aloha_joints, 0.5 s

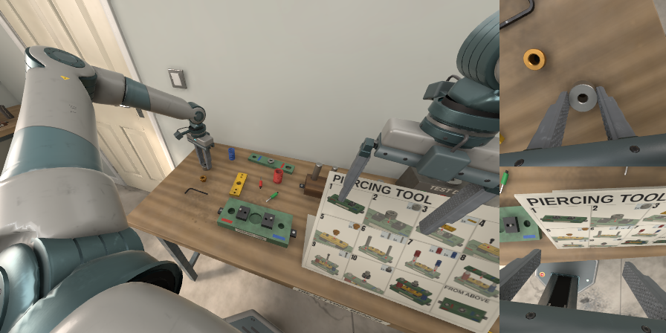R joints 110 28 -78 123 -63 98 -81, 420 -80 1142, 0 0 -100, 0 -100 0, 128. L joints -50 120 22 96 108 -58 10, 547 546 887, -1 0 -100, 14 99 0, 43. Torso joints 686. Base. Head 31 41. Camera 127 45 1419, 64 38 -66, 51 -86 0
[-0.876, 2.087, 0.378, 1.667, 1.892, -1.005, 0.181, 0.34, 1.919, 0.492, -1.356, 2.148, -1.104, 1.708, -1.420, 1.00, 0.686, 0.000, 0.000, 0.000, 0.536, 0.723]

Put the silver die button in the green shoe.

[-0.774, 2.083, 0.368, 1.745, 1.882, -1.066, 0.191, 0.26, 1.920, 0.494, -1.356, 2.151, -1.103, 1.707, -1.418, 1.00, 0.686, 0.000, 0.000, 0.000, 0.536, 0.723]
